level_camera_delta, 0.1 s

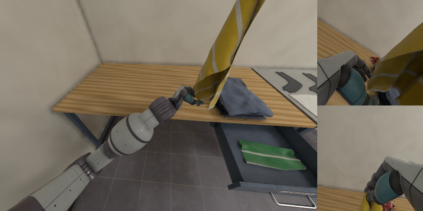R 229 -86 374, -39 78 48, 23 -42 88, 0, tips 19 48 154, 30 60 154, 6 63 154. L 206 366 424, 91 38 14, 16 0 -99, 50, tips 21 -22 153, 30 -93 155, 6 -93 155. Base. Head 5 45. Camera 1328, 0 71 71, 100 0 0

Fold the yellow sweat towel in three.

R500500500500500500500t506534486i498482492m501491496 L514505501500500499499t500499500i500500500m500501500 B500500500
